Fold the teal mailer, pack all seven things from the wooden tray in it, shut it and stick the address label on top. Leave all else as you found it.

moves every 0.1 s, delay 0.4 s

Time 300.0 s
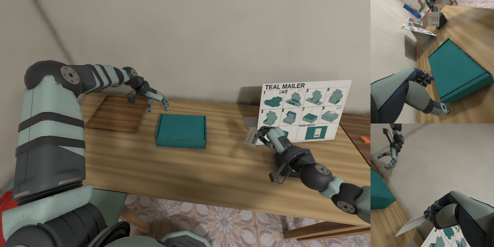C548 R560614341476571567477429567000t510537602i518538604m504543604r491536601e617561250 L466626386495600499402495480066t513500605i518422605m503422605r490421602e431546320 E520549

R454500522
R455500522
R454500523501499500500
R455500522e466510526
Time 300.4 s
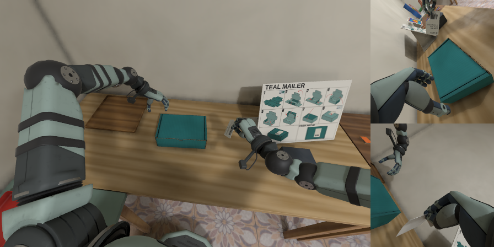C548 R543614351476571566475429567000t511537602i518539604m502542603r491536601e606561267 L466626386495600499402495480066t513500605i518422605m503422605r490421602e432546320 E520549

R456500522e466512523
R456500522
R455499522500499500500
R458500520
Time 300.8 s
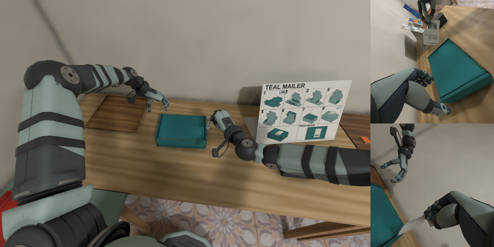C548 R522615361475571566475429566000t511537602i518539604m502541603r491536601e591564281 L467626386495600499402495480066t513500605i518422605m503422605r490421602e432546320 E520549

R475499511
R493499502
hold
Rt509520490i498482489
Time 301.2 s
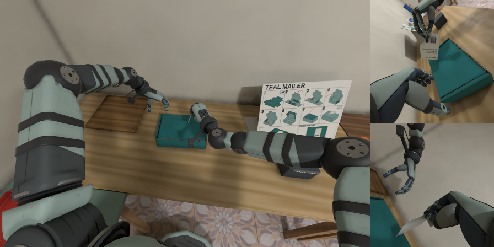C548 R502615372475571566474429566000t511537602i518539604m502541603r491536601e574568289 L467626386495600499402495480066t513500605i518422605m503422605r490421602e432546320 E520549

hold
hold
R501499499
R502499498
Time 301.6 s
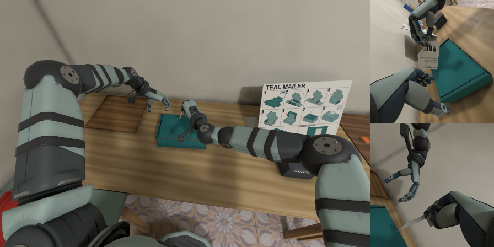C548 R498615374475571566474429566000t511537602i518539604m502541603r491536601e572568289 L467626386495600499402495480066t513500605i518422605m503422605r490421602e432546320 E520549

hold
hold
hold
hold
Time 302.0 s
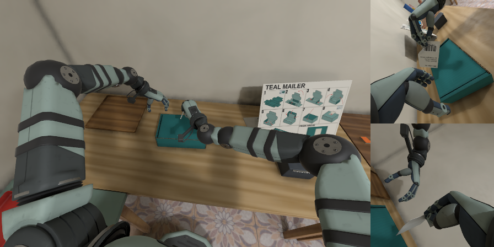C548 R498615373475571566474429566000t511536602i517539604m502541603r491536601e572568289 L467626386495600499402495480066t513500605i518422605m503422605r490421602e432546320 E520549

R502501498500506505500
R503502497500511511500
R503503496500513512500
R503502496499514512500
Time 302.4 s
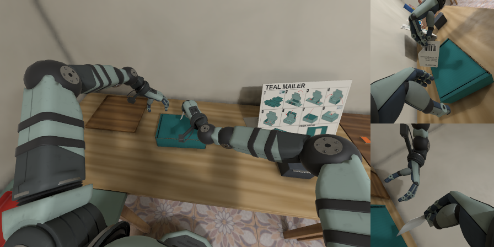C548 R498615373475571566474429566000t511536602i517539604m502541603r491536601e572568289 L467626386495600499402495480066t513500605i518422605m503422605r490421602e432546320 E520549

R503502496499514512500e496522501
R503503496500514512500t510520489i498481489
R504503497500513512500
R504502497500513512500
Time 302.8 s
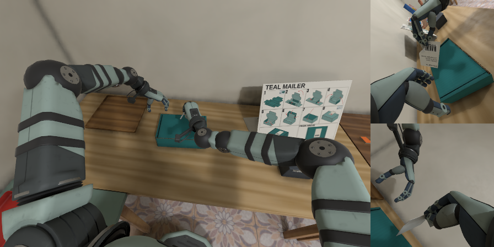C548 R499617373476568570496428569000t511536602i517539604m502541603r491536601e571574290 L467626386495600499402495480066t513500605i518422605m503422605r490421602e432546320 E520549

R503502496500514512500
R502502496500514512500
R503502497500514512500
R503502497500513512500
